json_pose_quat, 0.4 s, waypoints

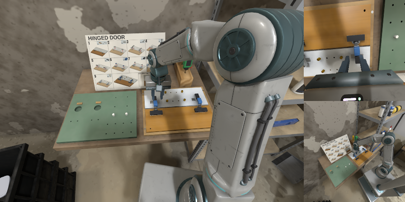R 456 206 67, -1 0 -100, -24 97 0, 30. Base. Camera -1 162 587, 63 10 -77, 16 -99 0
{"arm": {"position": [0.456, 0.206, 0.067], "rotation": [0.004, 0.118, -0.993, 0.000], "gripper": 0.030}, "base": [0.000, 0.000, 0.000]}

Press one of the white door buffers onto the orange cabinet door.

{"arm": {"position": [0.377, 0.339, 0.052]}}
